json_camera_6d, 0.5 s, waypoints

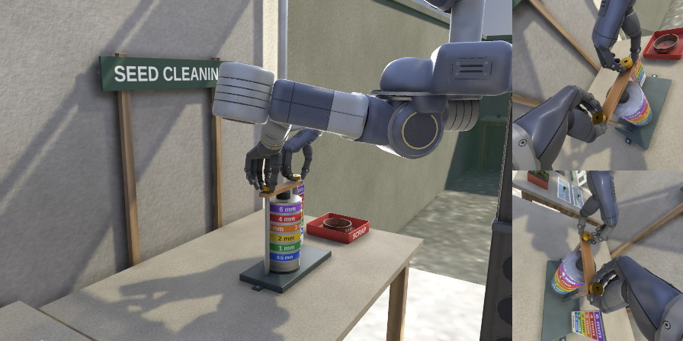R 118 14 1267, 0 98 22, -93 8 -35, 21, tips 15 29 124, 21 65 125, 3 66 125, -13 61 122, -27 62 109. L 34 41 1149, 0 98 21, 36 19 -91, 20, tips 17 -31 124, 21 -65 125, 4 -66 126, -13 -60 122, -27 -62 109. Base. Camera 561, 0 -98 -21
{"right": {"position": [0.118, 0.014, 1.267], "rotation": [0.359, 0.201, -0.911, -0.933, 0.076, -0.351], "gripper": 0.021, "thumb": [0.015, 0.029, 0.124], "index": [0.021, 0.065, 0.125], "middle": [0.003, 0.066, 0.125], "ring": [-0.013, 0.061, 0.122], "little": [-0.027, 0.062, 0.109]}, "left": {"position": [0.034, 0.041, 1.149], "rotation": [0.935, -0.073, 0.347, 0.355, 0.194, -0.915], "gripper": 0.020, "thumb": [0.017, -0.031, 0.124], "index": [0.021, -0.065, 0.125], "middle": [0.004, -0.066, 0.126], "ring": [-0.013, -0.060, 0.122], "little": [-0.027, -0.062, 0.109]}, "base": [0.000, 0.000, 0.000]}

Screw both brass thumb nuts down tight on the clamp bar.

{"right": {"position": [0.115, 0.014, 1.268], "rotation": [-0.400, 0.196, -0.895, -0.916, -0.083, 0.391], "gripper": 0.006, "thumb": [0.015, 0.041, 0.121], "index": [0.021, 0.059, 0.124], "middle": [0.004, 0.060, 0.123], "ring": [-0.013, 0.061, 0.122], "little": [-0.027, 0.062, 0.109]}, "left": {"position": [0.033, 0.040, 1.149], "rotation": [0.916, 0.086, -0.392, -0.402, 0.195, -0.895], "gripper": 0.005, "thumb": [0.017, -0.045, 0.119], "index": [0.021, -0.055, 0.122], "middle": [0.004, -0.060, 0.123], "ring": [-0.013, -0.060, 0.122], "little": [-0.027, -0.062, 0.109]}, "base": [0.000, 0.000, 0.000]}
